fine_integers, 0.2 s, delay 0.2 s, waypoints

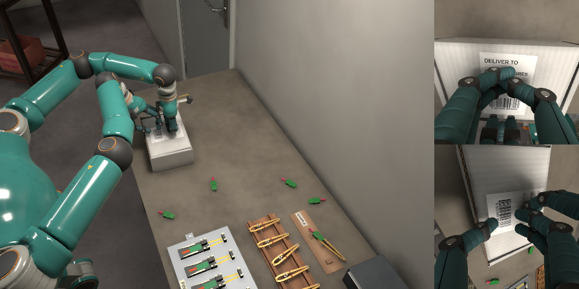R 489 255 111, 45 -7 -89, 88 -14 46, 23, tips 0 -21 145, 12 19 147, -12 19 146. L 555 242 85, 2 3 -100, -16 -99 -3, 0, tips 0 -4 140, 12 4 142, -12 2 142. Base. Camera 307 -679 986, 29 63 -72, 91 -42 -1
48928,25529,11079,20894,17865,4331,2261,0,-2063,14514,1151,1907,14673,-1152,1908,14645,55508,24209,8516,-31039,2432,-230,0,0,-381,14028,1152,357,14192,-1151,213,14188,0,0,0

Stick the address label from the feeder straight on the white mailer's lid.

48320,25085,11139,20894,17868,4313,2279,0,-2058,14520,1152,1891,14600,-1151,1920,14640,55529,24332,8003,-31065,2442,65,0,0,-2268,12703,1152,1815,13332,-1152,1720,13314,14,-18,-4
